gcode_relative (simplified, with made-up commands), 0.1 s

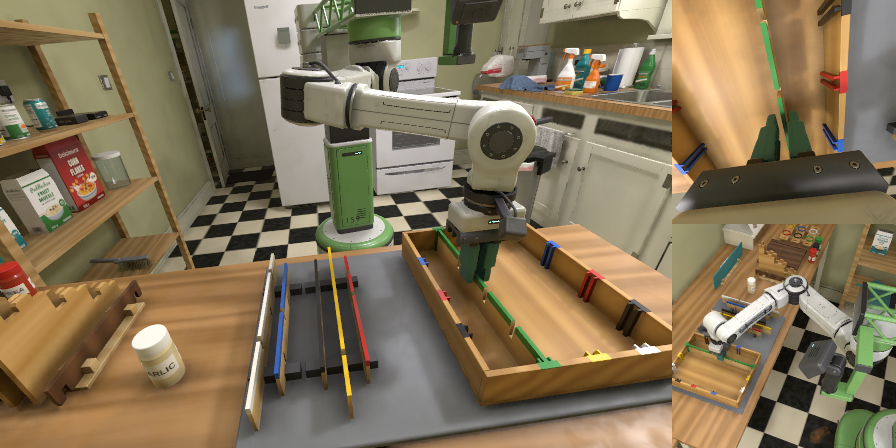R 886 -15 920, 0 -1 -100, -11 -99 1, 17. Base. Camera 1243 -296 1247, -87 14 -47, 20 98 -8

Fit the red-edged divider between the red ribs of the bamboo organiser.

G91 G1 X-0.1 Y-3.1 Z12.4
